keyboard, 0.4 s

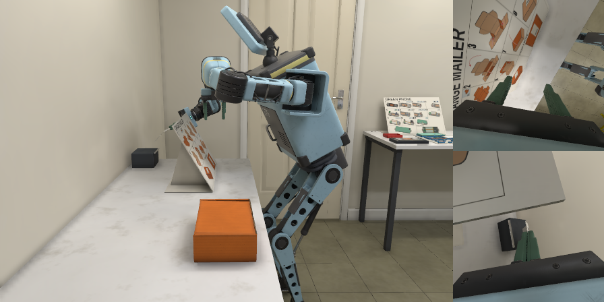R -278 273 1691, -79 37 -49, -43 -90 1, 0. L -52 189 1445, 0 100 1, 99 0 16, 66. Base. Camera 1223, 0 23 97, 100 1 0

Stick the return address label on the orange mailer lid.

R> d26 r96 s21 i1 e8 j2
